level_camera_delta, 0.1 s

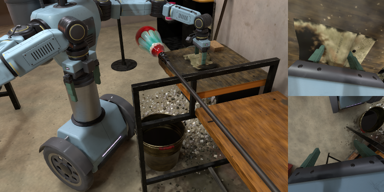R -224 431 696, 0 100 0, 50 0 87, 110. L 276 597 1218, 0 100 0, -26 0 97, 72. Camera 1230, -3 56 83, 100 6 0

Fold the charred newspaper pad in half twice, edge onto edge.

R501500500500500500500 L500506502500500500490
